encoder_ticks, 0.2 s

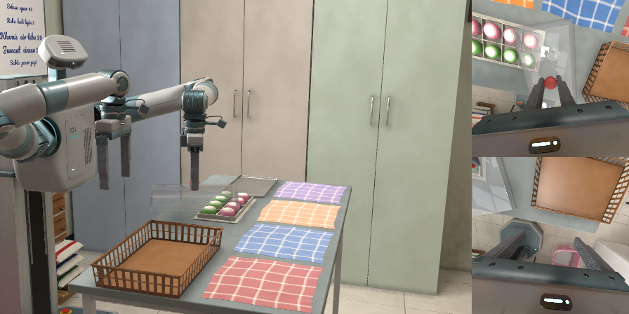R joints 131 66 -103 130 -62 98 -116, 403 -333 201, 0 0 -100, 0 -100 0, 128. L joints 106 4 -93 88 -74 89 -78, 557 -94 133, 0 0 -100, 31 -95 0, 31. Torso joints 558. Base. Camera 1005 -1646 569, -20 96 -21, 98 20 2
3537,2797,871,3530,1342,3161,732,128,3254,2098,994,3054,1205,3058,1156,31,558,0,0,2048

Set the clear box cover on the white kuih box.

3537,2797,871,3530,1342,3161,732,128,3261,2136,983,3074,1208,3052,1255,30,558,0,0,2048
